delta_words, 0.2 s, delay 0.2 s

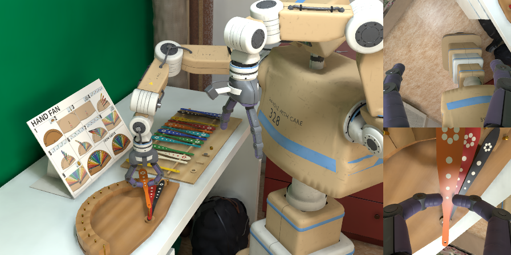R -154 885 1292, 0 100 0, 98 0 19, 12, tips 0 -14 130, 0 14 130. L 108 510 938, 0 100 0, -44 0 90, 126, tips 0 75 146, 0 -74 147. Base. Camera 1678, 0 46 89, 100 0 0

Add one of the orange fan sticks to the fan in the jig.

R down 7 tipaway 0 close 12t500503499i500496498 L right 0 tipaway 0 B500500500
